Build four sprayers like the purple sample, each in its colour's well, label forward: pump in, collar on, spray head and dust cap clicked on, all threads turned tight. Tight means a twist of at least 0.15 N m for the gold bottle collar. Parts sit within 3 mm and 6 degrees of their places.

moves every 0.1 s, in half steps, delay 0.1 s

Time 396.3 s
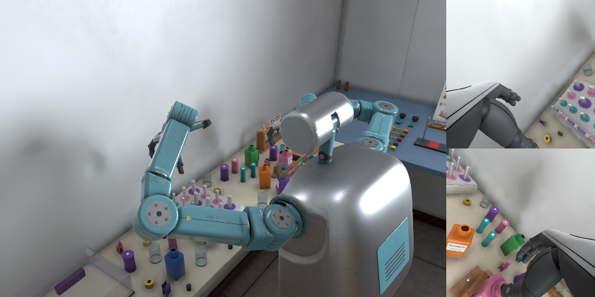C530 R552709620500600500410500543058t515510625i521582626m504582625e647670602 L455663512500600500571500430096t515512623i521394624m504394625e458650432

R447500525501434502500
R449502524501432502500
R449502521501432502500
R449504521502432499500
R446502526502434499500
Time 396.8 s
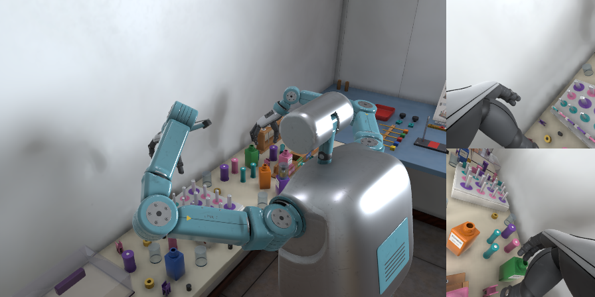C530 R538709626500600500401500484064t515507624i521586626m504586625e629672608 L455663512500600500571500430096t515512623i521394624m504394625e458650432

R444502528502436499500e379496506
R447502525501448502500e385492497
R458502520501464502500
R477502513502482499500
R492500506502494499500
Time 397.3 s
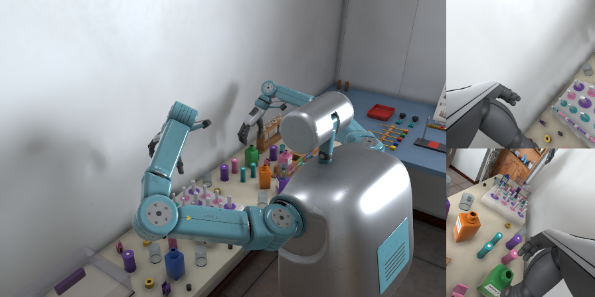C530 R525709632500600499419499441064t515507624i521586626m504586625e601671609 L455663512500600500571500430096t515512623i521394624m504394625e458650432

hold
hold
R503524501
R504548499
R504560499
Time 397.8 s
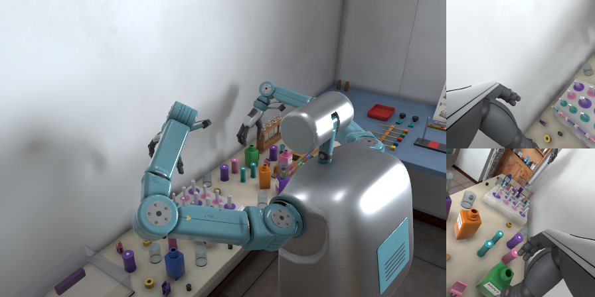C530 R525712632500600500420500440064t515507624i521586626m504586625e598672608 L455663512500600500571500430096t515512623i521394624m504394625e458650432

R502560499
R500554500
R500542500
R500524500
hold
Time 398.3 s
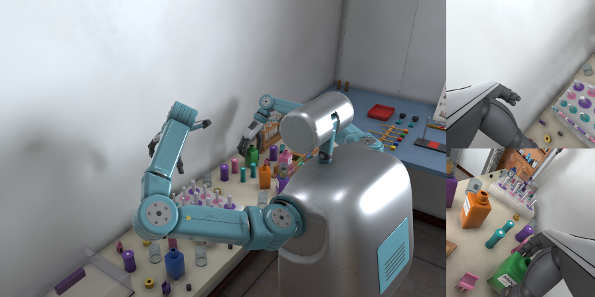C530 R525726632500600500420500440064t515507624i521586626m504586625e599679608 L455663512500600500571500430096t515512623i521394624m504394625e458650432

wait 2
Rt500506500i500496500m500495500 Lt500495501i500505501m500506500
Lt500489501i500511501m500511500
Rm500495500 Lt500489501i500512501m500512500
Rt500504500i500496500m500495500 Lt500487500i500512500m500512500
Rt500504500i500496500m500495500 Lt500488500i500511500m500512500
